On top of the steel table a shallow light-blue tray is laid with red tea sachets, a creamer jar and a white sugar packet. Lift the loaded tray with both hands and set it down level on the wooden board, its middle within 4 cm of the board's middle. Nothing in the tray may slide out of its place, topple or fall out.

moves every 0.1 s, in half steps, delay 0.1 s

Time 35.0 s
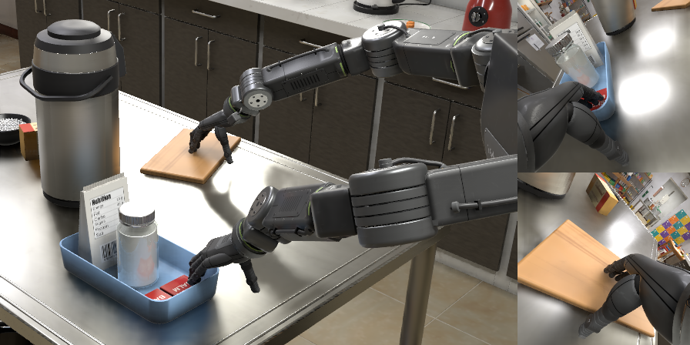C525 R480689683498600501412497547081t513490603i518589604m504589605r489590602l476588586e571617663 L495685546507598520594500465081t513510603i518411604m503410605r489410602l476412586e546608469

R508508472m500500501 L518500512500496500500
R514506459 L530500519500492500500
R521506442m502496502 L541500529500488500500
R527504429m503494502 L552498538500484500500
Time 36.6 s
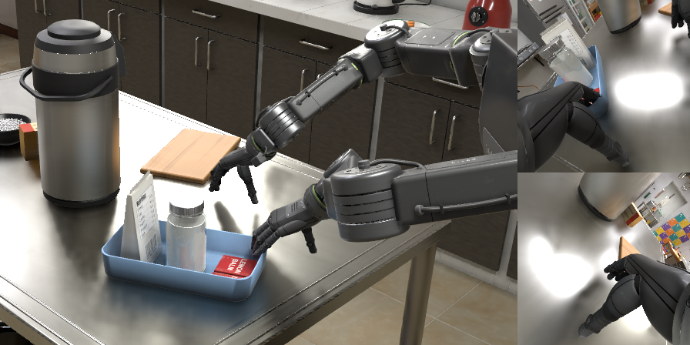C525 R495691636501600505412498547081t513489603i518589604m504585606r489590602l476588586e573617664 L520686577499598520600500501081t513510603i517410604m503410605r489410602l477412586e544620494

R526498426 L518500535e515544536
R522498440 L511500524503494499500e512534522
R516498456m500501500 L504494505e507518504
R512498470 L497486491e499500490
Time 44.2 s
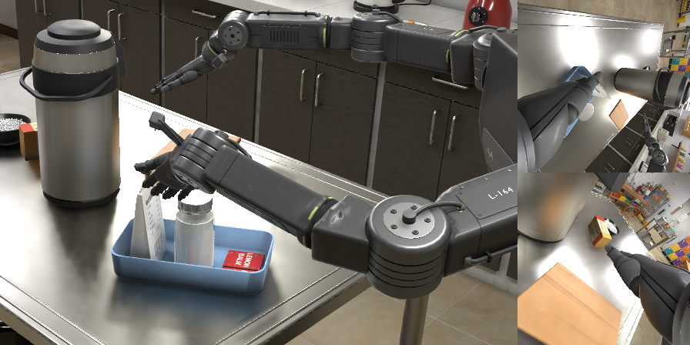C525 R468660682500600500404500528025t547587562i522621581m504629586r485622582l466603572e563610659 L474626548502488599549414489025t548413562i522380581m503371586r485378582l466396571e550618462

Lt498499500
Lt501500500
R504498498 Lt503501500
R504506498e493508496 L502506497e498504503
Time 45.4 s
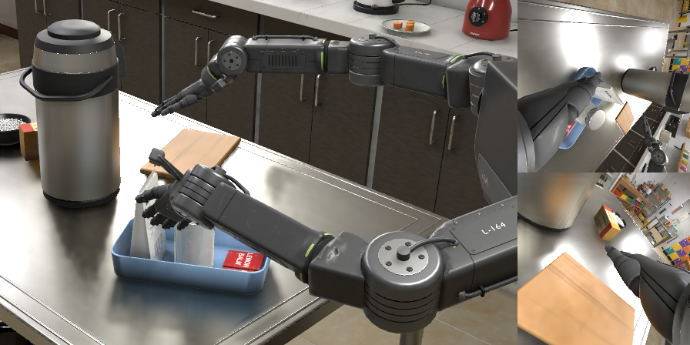C525 R467674682500600500404500528025t547587562i522621581m504629586r485622582l466603572e563622658 L474640548502488599549414489025t546413562i522380581m503371586r485378582l466396571e550630462

R504554498e493558496 L504554498e497558505
R504556498e494560494 L504556498t501500500e497562505
R502554497e494560494 L503556499e498560506
R502548497e495554497 L503550499e497554505
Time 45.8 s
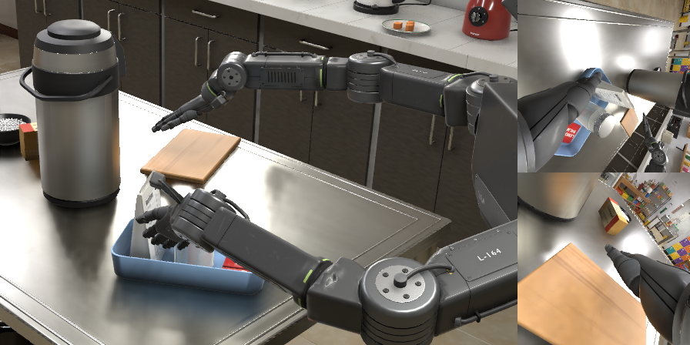C525 R468684682500600500404500528025t547587562i522621581m504629586r485622582l466603572e563631658 L474649548502488599549414489025t547413562i522380581m503371586r485378582l466396571e550639462

R504538498e497550498 L504540498e498546503
R504522498 Le496530502
hold
hold
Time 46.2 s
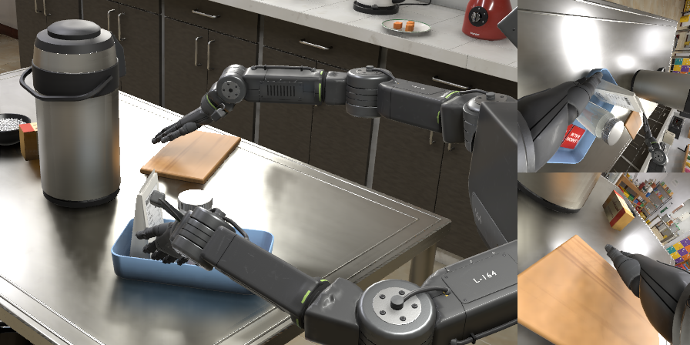C525 R467690682500600500404500528025t547587562i522621581m504629586r485622582l466603572e563639659 L474655548502488599549414489025t547413562i522380581m503371586r485378582l466396571e550647462

hold
hold
R501512498
R498526499
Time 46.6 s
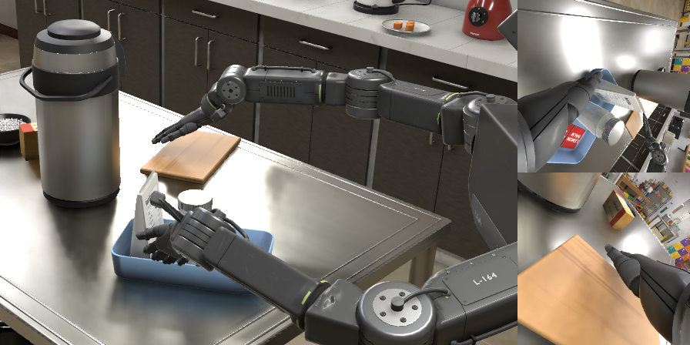C525 R468690682500600500404500528025t547587562i522621581m504629586r485622582l466603572e563640659 L474656548502488599549414489025t547413562i522380581m503371586r485378582l466396571e550647462

R500534500
R501536498
R504530498
R508526495
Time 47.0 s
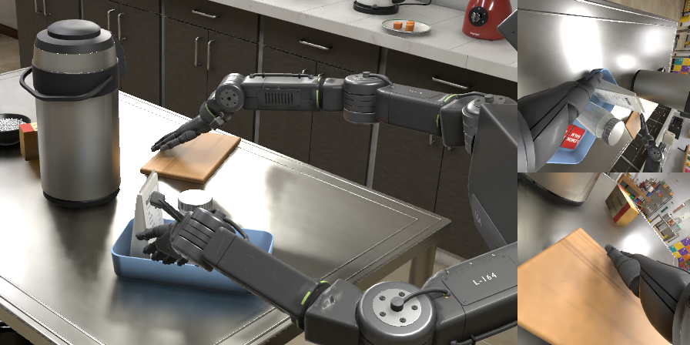C525 R467695683500600500404500528025t547587562i522621581m504629586r485622582l466603572e562642657 L474656548502488599549414489025t547413562i522380581m503371586r485378582l466396571e550647462

R510518492i501500500
R513516484500498500500i500498502
R517512473i500498502m500499501
R523510460499494497500
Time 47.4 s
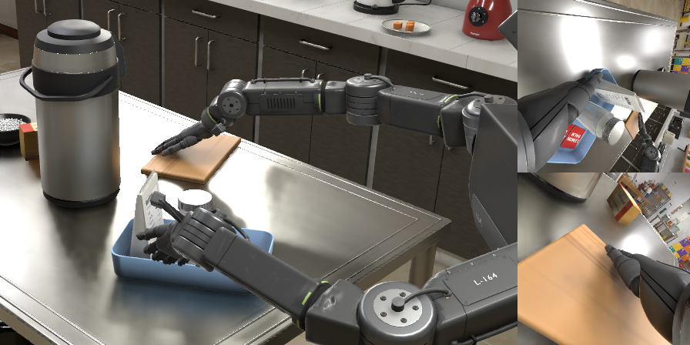C525 R468698682499600500404499528027t547587562i522624578m503630584r485624579l466603572e563643658 L474656548502488599549414489025t547413562i522380581m503371586r485378582l466396571e550647462

R528508449i502497504m501499502r501497504
R532508440500492496500i502496504r501496505
R532508440499492494500i503496504r502495506 L501500498
R530508446i503496504r502495506
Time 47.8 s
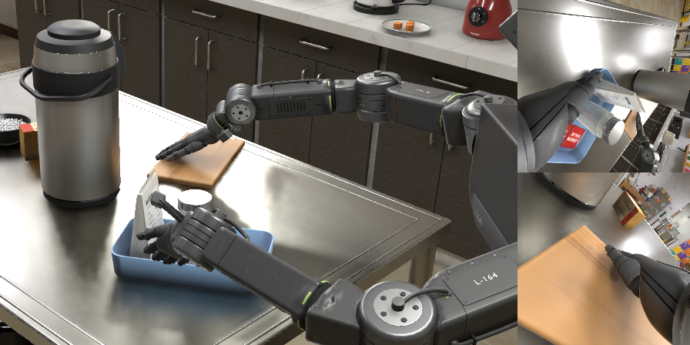C525 R471698674497600501403497526027t547587562i521623578m503630584r484624579l466603572e568643662 L474656548502488599549414489025t547413562i522380581m503371586r485378582l466396571e550647462

R522508462i504496503m501498503r502496505
R515508476499496494500i503495504r502495505
Ri503496502
Ri503496503m500496504
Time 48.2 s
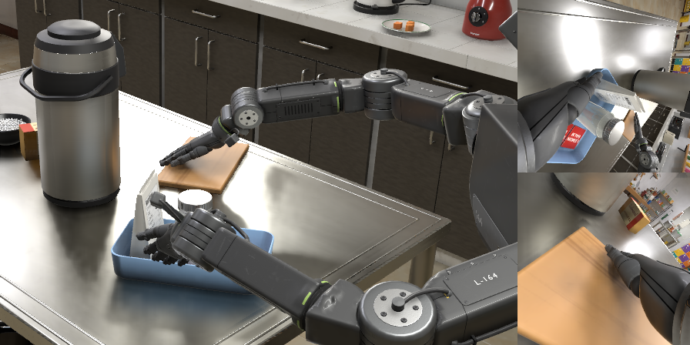C525 R474698669497600501403497524026t547587562i522622580m504630585r485622581l466603572e572642665 L474656548502488599549414489025t547413562i522380581m503371586r485378582l466396571e550647462

Ri503498500m500496504r501496504
Ri501497501
R507504493i500498500m500499501e495496497
R511504486498498496500e498496499
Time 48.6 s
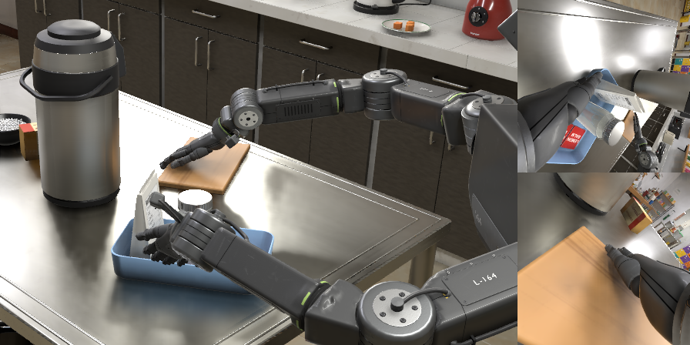C525 R474698669498600501403498523024t547587562i525619581m504629586r486621582l466603571e572642665 L474656548502488599549414489025t547413562i522380581m503371586r485378582l466396571e550647462

R520504472498496496500i499501499e507494504
R532504458499492497500i499500501e517494511
R541504443499488497500i499500502m501498502
R549502432499486497500i499501501r501497504l501500501
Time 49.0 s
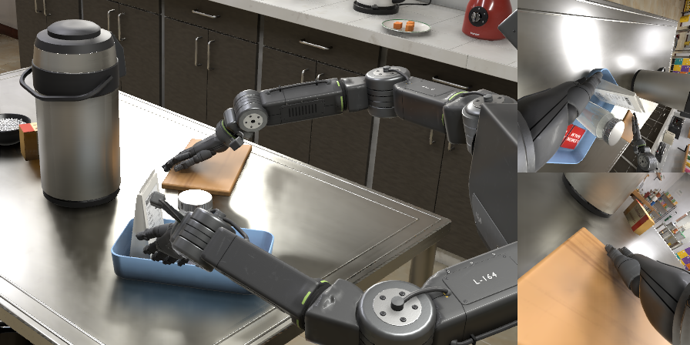C525 R477698665498600501402498521024t547587562i524619581m503629585r485621582l466603571e574641666 L474656548502488599549414489025t547413562i522380581m503371586r485378582l466396571e550647462

R552502426498486496500i499500502
R550502430498486496500
R542496442i500501500m501498502
R530476460499492497500
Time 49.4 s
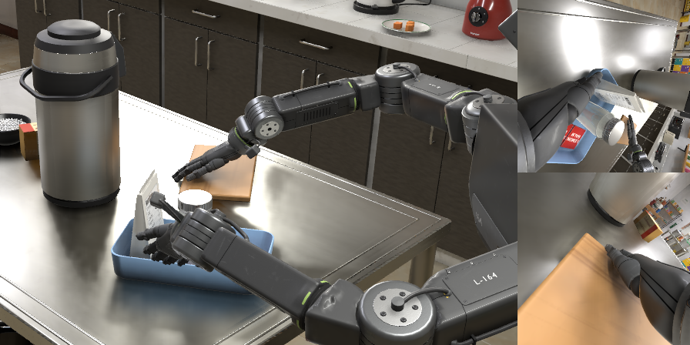C525 R484698654498600501401498514024t547587562i523619583m504629585r485621583l467604571e580640669 L474656548502488599549414489025t547413562i522380581m503371586r485378582l466396571e550647462

R519460474498498496500i500501499
R508454484496508500500r501499502l500501498
R506458494494520501500m499501499r500502498
R507464507492532505500r499503497l499501498
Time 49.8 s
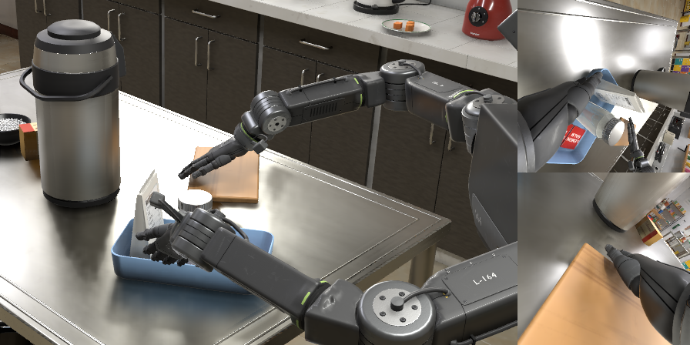C525 R487693650499600499401499514024t547587562i523620582m504627587r486619585l467603572e582638670 L474656548502488599549414489025t547413562i522380581m503371586r485378582l466396571e550647462

R514468526492540505500r499502497l499501499
R521472545490544505500m500501499
R527476562490544505500r500502497
R531482574488544507500r500502497l500501498
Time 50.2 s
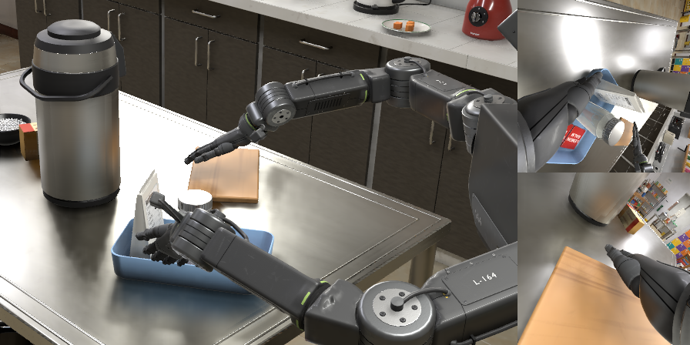C525 R489688654496600495407498535025t547587562i523620582m504628586r485620585l466604571e584637671 L474656548502488599549414489025t547413562i522380581m503371586r485378582l466396571e550647462

R532488583491544506500
R532494587491546506500
R529498588491546506500l500501499
R524504584491546506500l500501499
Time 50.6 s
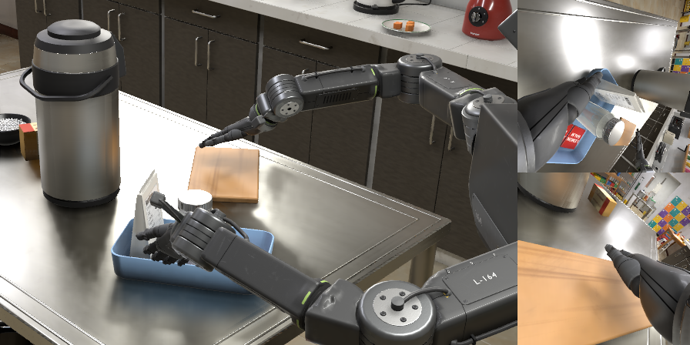C525 R493687668491599491418498558025t547587562i523620582m504629586r485620585l467603572e591635673 L474656548502488599549414489025t547413562i522380581m503371586r485378582l466396571e550647462

R518506576491544506500
R508508562491544506500l500501498
R502510544491538506500
R497508527494530506500
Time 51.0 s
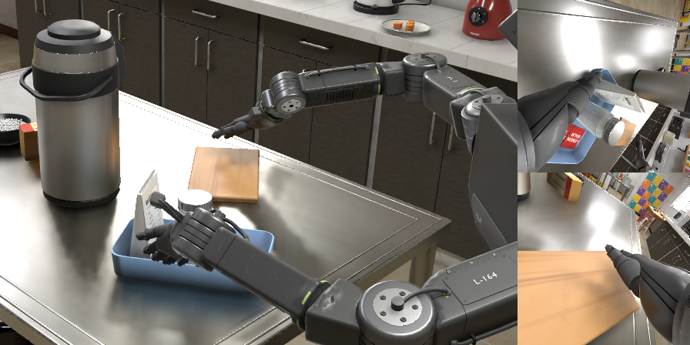C525 R495688680484598488435499576025t547587562i523620582m504629585r485620585l467603572e593635674 L474656548502488599549414489025t547413562i522380581m503371586r485378582l466396571e550647462

R497506512495522504500l500501499
Rl500501499
hold
R501498498l499501498
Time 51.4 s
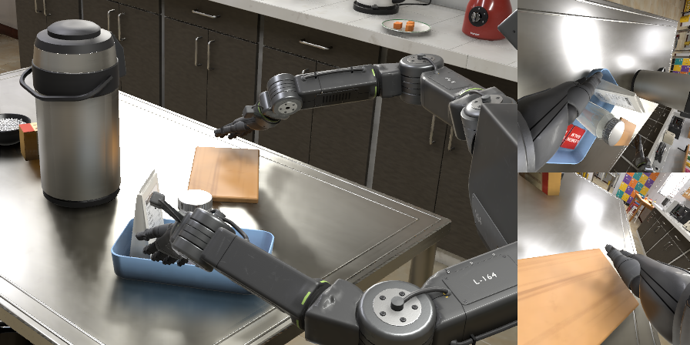C525 R494689682481597487445500583025t547587562i523620582m504629585r485620585l467604572e592636673 L474656548502488599549414489025t547413562i522380581m503371586r485378582l466396571e550647462

hold
hold
R521504519500498500500l500501499
R539512535l500501499
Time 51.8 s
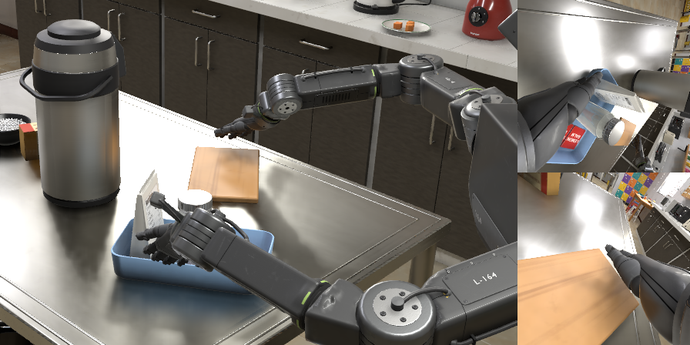C525 R494689683481597487445500584025t547587562i523620582m504629585r485620585l466603572e592636673 L474656548502488599549414489025t547413562i522380581m503371586r485378582l466396571e550647462

R542526539500498500500
R530534527l500501498
R515532507
R506524487
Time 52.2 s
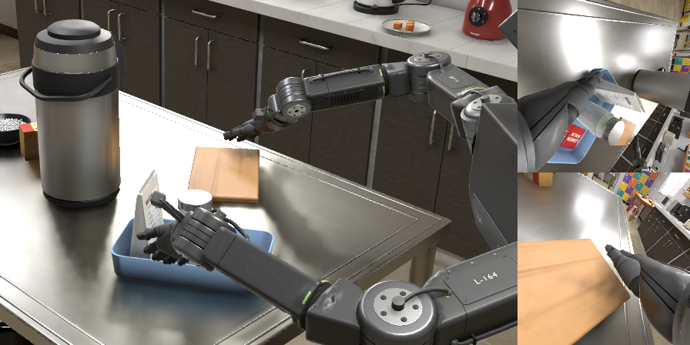C525 R500693688481597487444500583025t547587562i523620582m504629585r485620585l466603572e596635674 L474656548502488599549414489025t547413562i522380581m503371586r485378582l466396571e550647462

R502514471l500501499
R504504457l500501499
R504500443
R504498431l500501498
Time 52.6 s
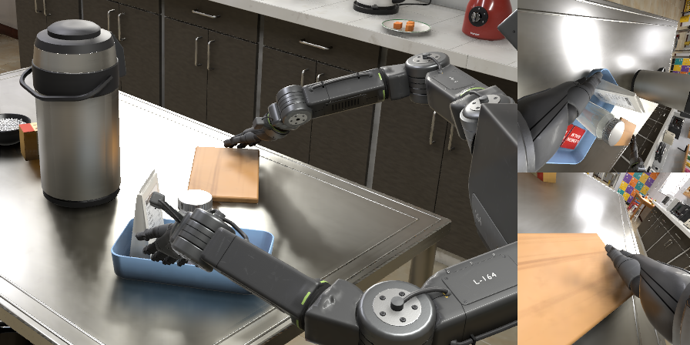C525 R500696684481597487444500583025t547587562i522621581m504629585r485620585l467604571e596635674 L474656548502488599549414489025t547413562i522380581m503371586r485378582l466396571e550647462

R504498419r500501499
R504498410r500502498
R504498405500498500500r500502497l500501499
R505500403i500499501l500501499
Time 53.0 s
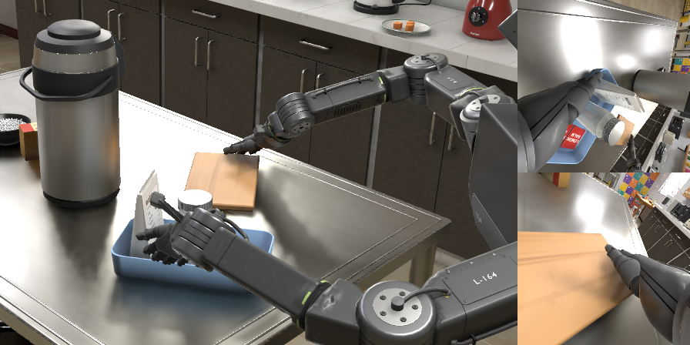C525 R500696671481597488444500583025t547587562i523621581m504629585r485621583l467603572e595635674 L474656548502488599549414489025t547413562i522380581m503371586r485378582l466396571e550647462

R505500408
R505500415i500499501l499501498
R504498431e473504494
R505496448r500501497
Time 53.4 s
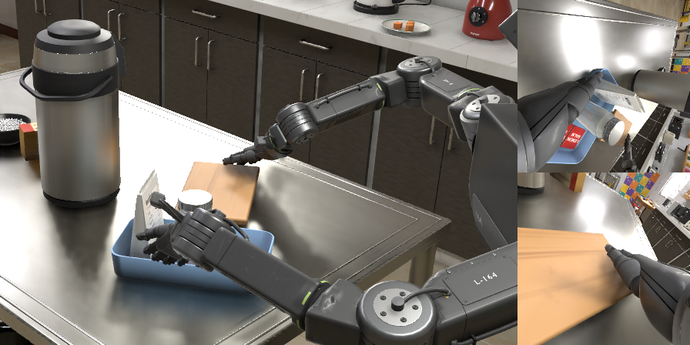C525 R501696657481597488444499583025t547587562i523621581m504629585r485621583l467603572e592637673 L474656548502488599549414489025t547413562i522380581m503371586r485378582l466396571e550647462

R503482469m500499501r500501497l500501499
R502466482498500499500r500501496l500501499
R500448486491502499500r500500498
R496438483481504500500r500501498l500501498
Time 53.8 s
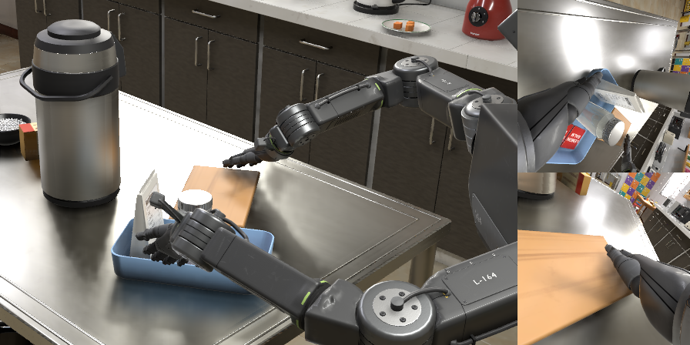C525 R501693652481597487444500583025t547587562i523620582m503628586r485621582l466604571e590637673 L474656548502488599549414489025t547413562i522380581m503371586r485378582l466396571e550647462

R491430473469506499500r500501500
R484424461461508501500m500501500r500499501
R476422444457508501500r500499501l500501499
R471424431457508501500l500501499
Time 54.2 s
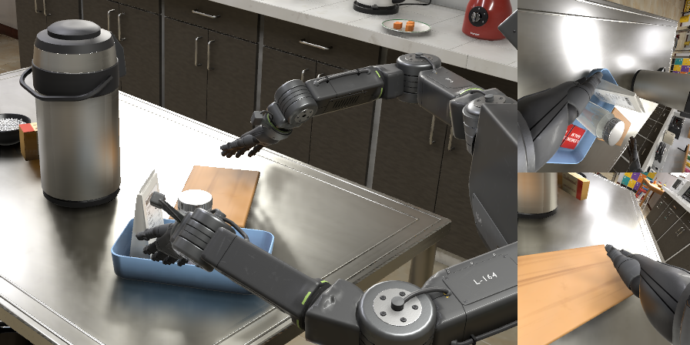C525 R499682647480594472447514584025t547587562i523620582m503629585r485621582l467603572e590635673 L474656548502488599549414489025t547413562i522380581m503371586r485378582l466396571e550647462

R467430419455508500500m500500499
R463436410454510501500m500501498l500501498
R460444400454510501500
R458450395454510501500m500501498
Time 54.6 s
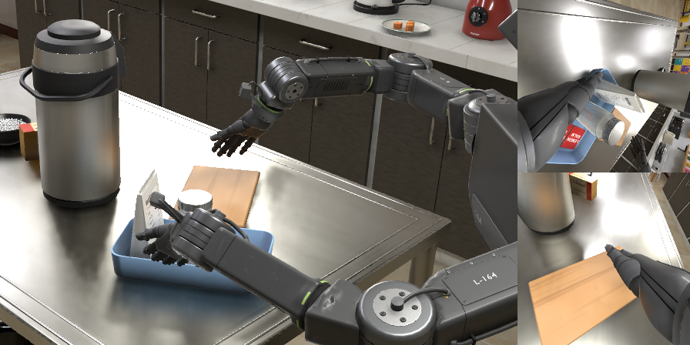C525 R493671633478584451451534580024t547587562i523620582m503628587r485621582l467604571e584635671 L474656548502488599549414489025t547413562i522380581m503371586r485378582l466396571e550647462

R456456391454510501500l500501499e436498471
R457462389454510501500m500501499l500501499
R457468389456510502500m500502497
R460472389456510502500l499501498
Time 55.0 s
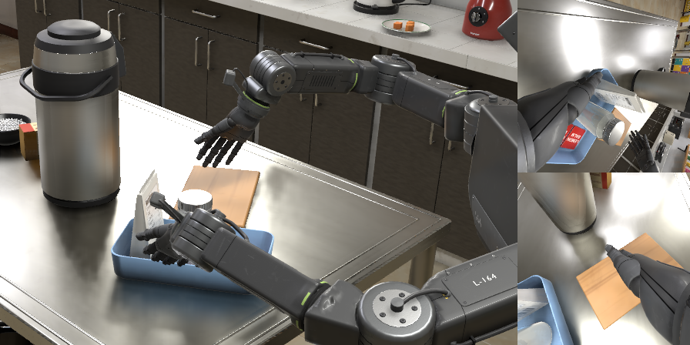C525 R486664616474569432456554572024t547587562i523620582m503628588r485621582l467604571e574635666 L474656548502488599549414489025t547413562i522380581m503371586r485378582l466396571e550648462

R462478392456508502500
R466482395454510501500
R472488403456510502500l500501499
R477492414458510502500l500501499
